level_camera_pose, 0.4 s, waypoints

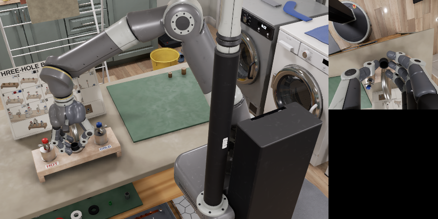R -316 827 894, 1 100 0, -99 1 -12, 23, tips 0 -22 176, 30 17 177, 0 24 179, -30 17 177. Base. Camera 1054, -1 61 79, 100 2 0
R421707474501600500401501488023t500500500i500500500m500500500r500500500 B500500500

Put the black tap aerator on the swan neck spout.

R418721474500600500401500486007t500505499m500492498
